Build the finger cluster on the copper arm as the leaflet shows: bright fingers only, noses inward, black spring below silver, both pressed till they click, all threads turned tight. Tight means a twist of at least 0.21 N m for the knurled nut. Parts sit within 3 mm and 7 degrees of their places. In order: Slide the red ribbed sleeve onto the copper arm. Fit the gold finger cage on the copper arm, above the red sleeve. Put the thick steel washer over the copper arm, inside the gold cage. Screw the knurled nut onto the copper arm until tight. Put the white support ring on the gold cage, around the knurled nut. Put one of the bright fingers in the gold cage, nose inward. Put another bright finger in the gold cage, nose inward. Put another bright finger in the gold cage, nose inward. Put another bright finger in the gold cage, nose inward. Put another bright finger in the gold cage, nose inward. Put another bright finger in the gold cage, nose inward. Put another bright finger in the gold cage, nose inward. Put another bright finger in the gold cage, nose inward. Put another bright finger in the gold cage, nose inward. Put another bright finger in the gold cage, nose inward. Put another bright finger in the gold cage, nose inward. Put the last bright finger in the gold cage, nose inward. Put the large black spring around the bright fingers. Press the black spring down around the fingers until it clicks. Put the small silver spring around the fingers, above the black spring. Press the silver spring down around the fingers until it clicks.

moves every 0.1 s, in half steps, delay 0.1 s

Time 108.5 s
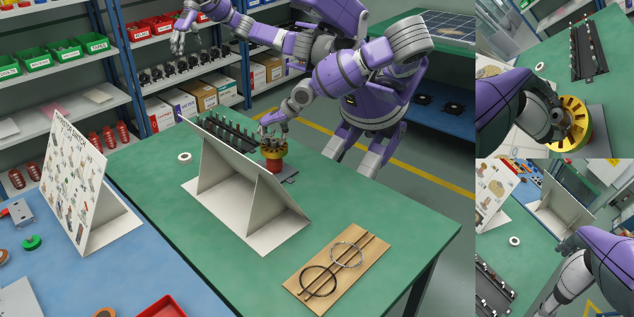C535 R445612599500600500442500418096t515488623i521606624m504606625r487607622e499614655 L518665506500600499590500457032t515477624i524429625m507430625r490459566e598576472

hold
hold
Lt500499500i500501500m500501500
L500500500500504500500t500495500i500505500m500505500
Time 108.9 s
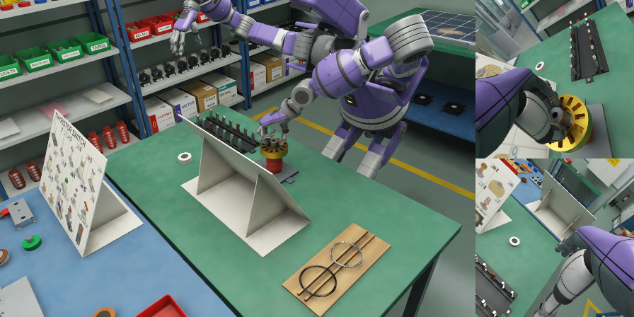C535 R445612599500600500442500418096t515488623i521606624m504606625r487607622e499614655 L518665506500600498591500458032t515477624i524429625m507430625r490459566e597576472

L500500500500506500500
Lt500495500i500505500m500505500
L500500500500502500500t500495500i500505500m500505500e505512489
L500500500500504500500t500495500i500506500m500505500e504518486
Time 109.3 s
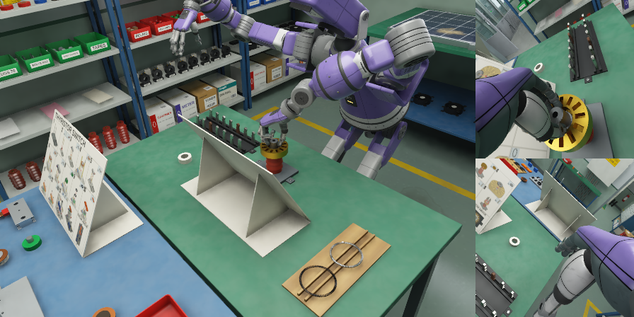C535 R445612599500600500442500418096t515488623i521606624m504606625r487607622e499614655 L518665506499600498589500455023t515473625i524434626m507435625r490459566e598578471

Lt500499499i499502499m500501499e504518486
L500500500500506500500t501488496i498506498m499505497r500500499
L500500500500514500500t502478492i498511496m499510495r500500497e506540475
L500500500500540500500t503471489i498514495m499513494e508590453
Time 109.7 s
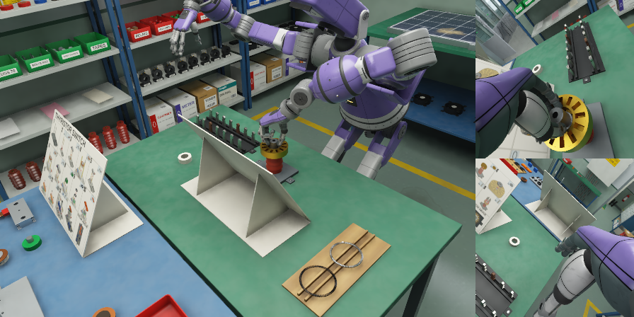C535 R445613599500600500442500418096t515488623i521606624m504606625r487607622e499614655 L518665506500600498587500451020t515471624i524435625m506437625r490459565e599582467

L500498500500568500500i498514495m500512495r500500497
L500498500500580500500i498515495r500500497
L501500503500580500500t501474490e461562495
L502500501500582500500t499474490r500499497
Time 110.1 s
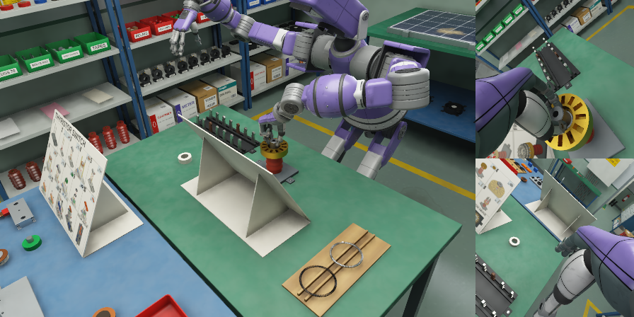C535 R445612599500600500442500418096t515488623i521606624m504606625r487607622e499614655 L518665506499600499547499412018t518470624i524435625m506438625r490459561e595604459

L503498502500578500500
L503498502500550500500t497474490r500499497e464514513
hold
hold
